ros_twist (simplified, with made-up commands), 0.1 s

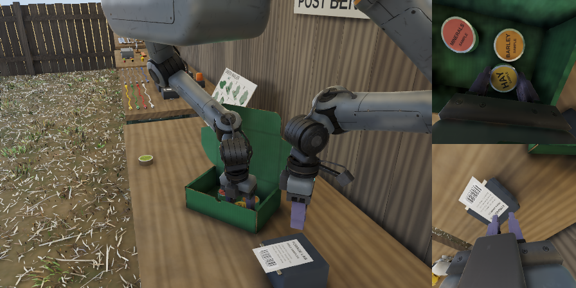R 180 -160 143, 0 -1 -100, 87 50 -1, 22. L 226 78 31, 20 6 -98, 30 -95 0, 56. Base. Camera -356 -536 611, 57 72 -40, 78 -63 -2

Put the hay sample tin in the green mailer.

right_twist: {linear: {x: 0.000, y: 0.000, z: 0.000}, angular: {x: 0.00, y: 0.00, z: 0.00}}
right_gripper: {position: 0.022}
left_twist: {linear: {x: -0.001, y: 0.005, z: -0.015}, angular: {x: 0.00, y: 0.00, z: 0.00}}
left_gripper: {position: 0.070}
cmd_vel: {linear: {x: 0.000, y: 0.000}, angular: {z: 0.00}}
